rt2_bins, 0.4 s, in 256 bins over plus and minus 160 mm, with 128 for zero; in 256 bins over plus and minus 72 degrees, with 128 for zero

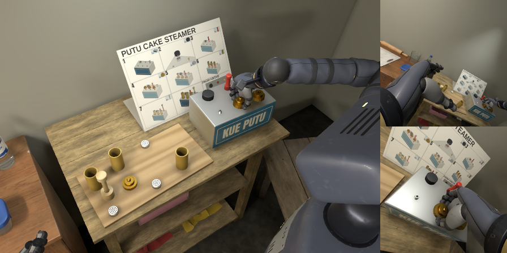R 437 -404 138, 0 1 -100, 90 -43 -1, 38, tips 15 20 124, 24 73 125, 7 73 125, -10 42 57, -22 41 51. L 349 291 401, 22 -92 -32, -97 -18 -16, 96, tips 15 12 123, 21 -106 124, 4 -106 125, -13 -107 122, -28 -104 102. Camera 133 315 859, 38 -54 -75, -80 -59 2

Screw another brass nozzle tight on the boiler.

0 128 127 128 128 128 50 192 128 128 128 128 128 128 128 128 128 127 129 127 128 128 128 128 128 128 128 128 128 0 128 128 128 128 128 128 128 128 128 128 128 128 128 128 128
